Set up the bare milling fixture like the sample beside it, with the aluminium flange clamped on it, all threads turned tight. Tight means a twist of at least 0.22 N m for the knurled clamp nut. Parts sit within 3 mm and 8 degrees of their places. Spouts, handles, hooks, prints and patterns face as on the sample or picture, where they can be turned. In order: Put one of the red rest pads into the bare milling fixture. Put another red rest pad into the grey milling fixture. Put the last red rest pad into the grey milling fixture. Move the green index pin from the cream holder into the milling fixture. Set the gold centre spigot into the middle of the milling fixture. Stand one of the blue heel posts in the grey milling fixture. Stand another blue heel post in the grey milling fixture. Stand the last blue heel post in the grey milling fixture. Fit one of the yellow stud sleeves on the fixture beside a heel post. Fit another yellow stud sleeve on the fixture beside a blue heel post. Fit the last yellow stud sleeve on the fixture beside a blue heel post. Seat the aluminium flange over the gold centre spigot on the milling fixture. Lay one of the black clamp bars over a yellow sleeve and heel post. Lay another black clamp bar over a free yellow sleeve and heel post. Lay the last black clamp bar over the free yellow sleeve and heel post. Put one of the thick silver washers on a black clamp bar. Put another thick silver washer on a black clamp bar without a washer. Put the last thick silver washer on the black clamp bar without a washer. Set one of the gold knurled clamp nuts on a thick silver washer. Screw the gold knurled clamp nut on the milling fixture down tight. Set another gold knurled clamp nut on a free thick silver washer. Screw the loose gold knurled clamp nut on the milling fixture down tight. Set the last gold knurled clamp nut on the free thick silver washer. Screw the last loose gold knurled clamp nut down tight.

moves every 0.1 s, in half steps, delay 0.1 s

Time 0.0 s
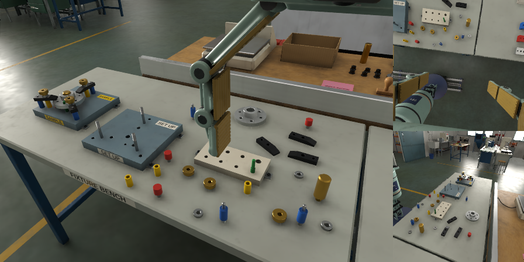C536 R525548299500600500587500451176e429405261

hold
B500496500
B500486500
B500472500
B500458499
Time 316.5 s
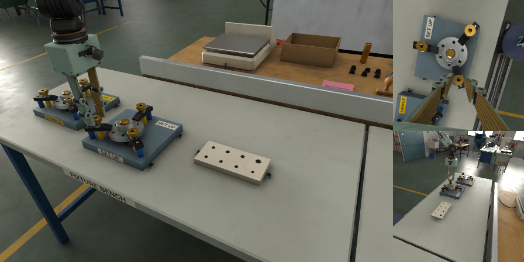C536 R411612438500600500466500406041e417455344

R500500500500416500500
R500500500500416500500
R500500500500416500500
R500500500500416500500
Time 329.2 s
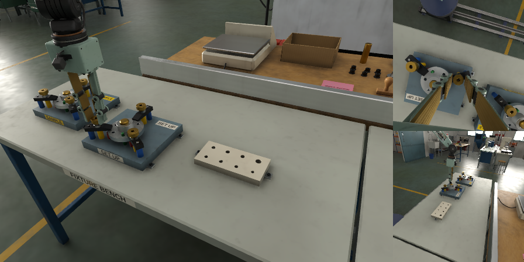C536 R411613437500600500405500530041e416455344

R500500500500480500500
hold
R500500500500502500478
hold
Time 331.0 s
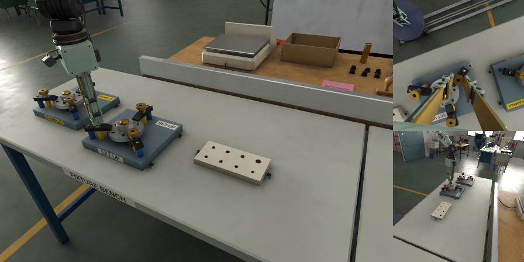C536 R411613437500600500453500588032e417455345

R500500500500586500500
R500500500500586500500
R500500500500586500500
R500500500500586500500
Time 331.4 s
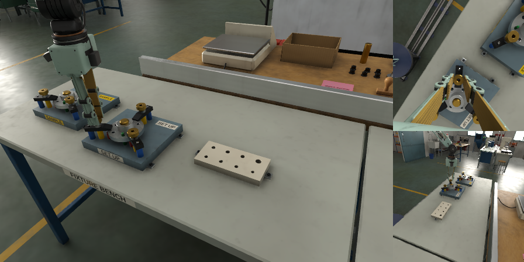C536 R411613437500600500513500599032e417455345

R500500500500586500500
R500500500500586500500
R500500500500586500500
R500500500500586500500
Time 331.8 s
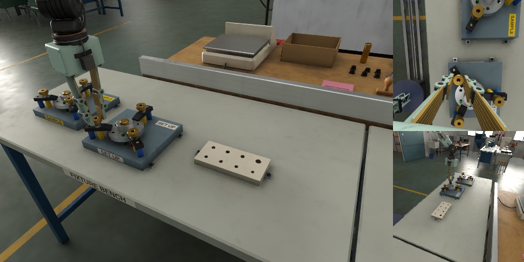C536 R411613437500600500568500574032e417455344

R500500500500586500500
R500500500500586500500
R500500500500586500500
R500500500500586500500
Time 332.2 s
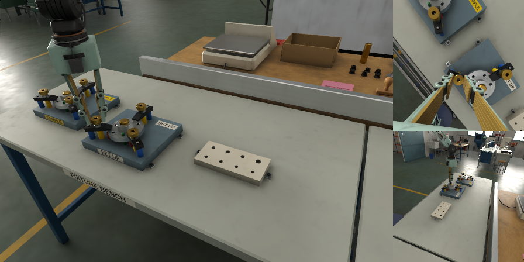C536 R411613437500600500598500521032e417455344

R500500500500586500500
R500500500500586500500
R500500500500586500500
R500500500500586500500
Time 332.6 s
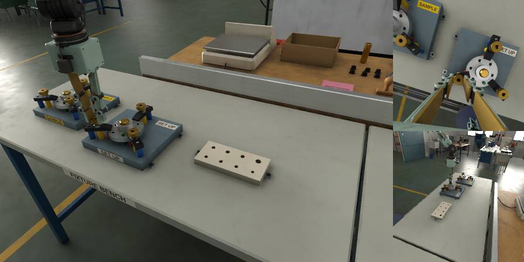C536 R411613437500600500592500461032e417455344

R500500500500586500500
R500500500500586500500
R500500500500586500500
R500500500500586500500
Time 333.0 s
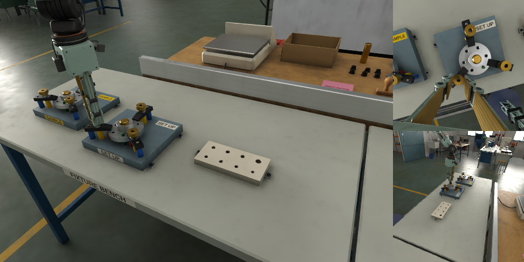C536 R411613437500600500552500415032e417455344

R500500500500586500500
R500500500500586500500
R500500500500586500500
R500500500500584500500
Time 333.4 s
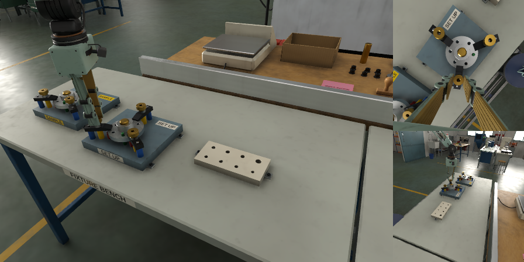C536 R411613437500600501494501400032e416455344

R500500500500586500500
R500500500500586500500
R500500500500586502500
R500500500500586502500
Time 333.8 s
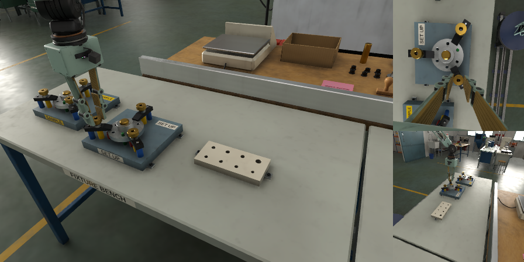C536 R411613437500600500437501422032e416455344

R500500500500586500500
R500500500498580500510
R500500500500552500508
hold
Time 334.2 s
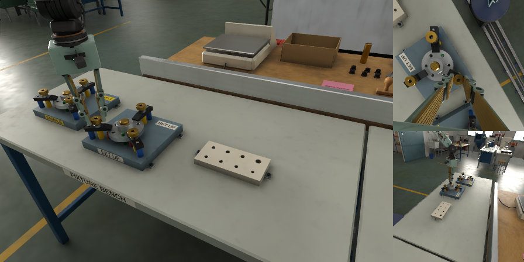C536 R411613437500600500405500469035e416455345

R498500498500502500500
hold
hold
hold
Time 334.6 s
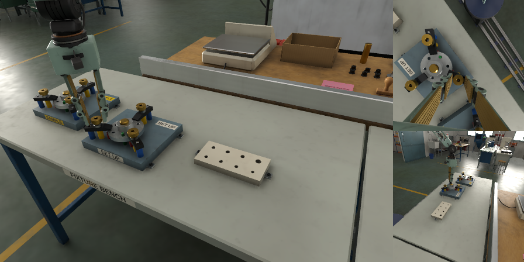C536 R411613437500600500404500473041e416455345

R502500502500486500500
R502500502500470502500
R502500500500446502500
R500500500500428500500
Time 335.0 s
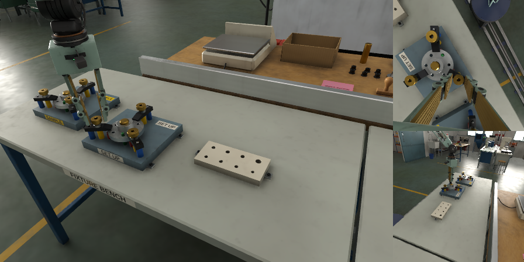C536 R411613438500600500409500459041e417455345

R500500500500418500500
R500500500500416500500
R500500500500416500500
R498498500500416500500
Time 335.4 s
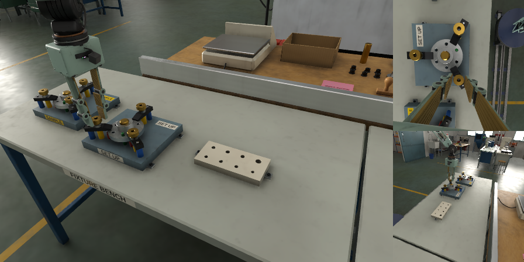C536 R411613437500600500446500416041e417456345

R500500500500416500500
R502500500500416500500
R500500500500416500500
R500500500500416500500
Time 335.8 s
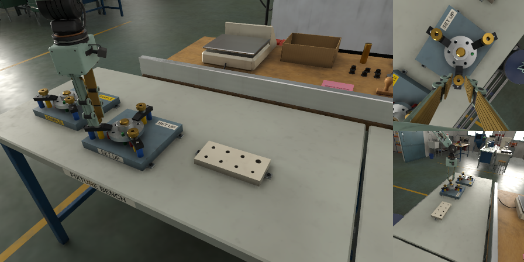C536 R411613438500600500503500400041e417456345

R500500500500416500500
R500500500500416500500
R500500500500416500500
R500500500500416500500
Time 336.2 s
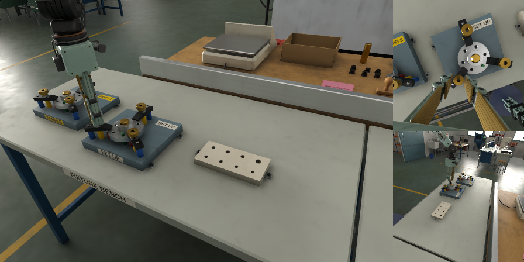C536 R411613437500600500560500420041e417455345

R500500500500416500500
R500500500500416500500
R500500500500416500500
R500500500500416500500
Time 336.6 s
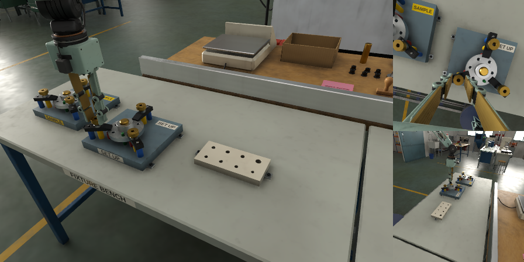C536 R411613437500600500595500468041e417455345

R500500500500416500500
R500500500500416500500
R500500500500416500500
R500500500500416500500
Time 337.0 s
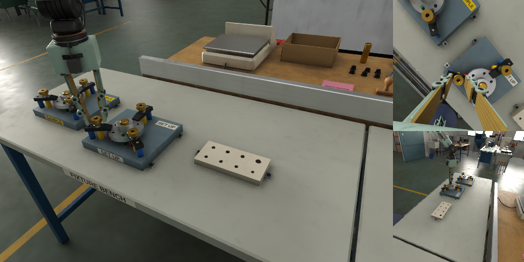C536 R411613437500600500596500527041e417455345

R500500500500416500500
R500500500500416500500
R500500500500416500500
R500500500500416500500
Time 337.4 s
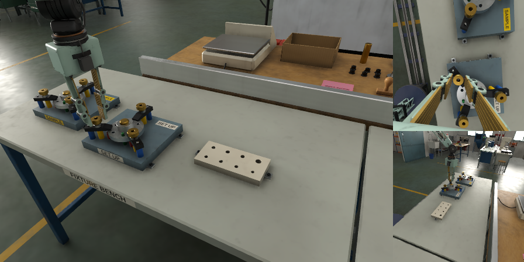C536 R411613437500600500564500577041e417455345

R500500500500416500500
R500500500500416500500
R500500500500416500500
R500500500500416500500
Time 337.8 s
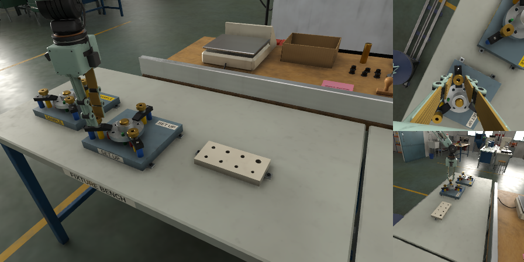C536 R411613437500600500509500600041e417455345

R500500500500416500500
R500500500500416500500
R500500500500416500500
R500500500500416500500
